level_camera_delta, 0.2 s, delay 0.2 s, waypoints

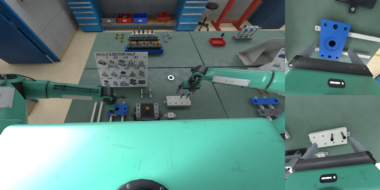R 327 624 370, -1 100 0, 100 1 2, 110. L -204 684 269, 0 100 0, 2 0 -100, 110. Base. Head -2 61. Camera 750, 0 88 48, 100 0 0

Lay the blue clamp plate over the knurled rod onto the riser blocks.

R498500500500501500500 L498500500500500500500 B500500500
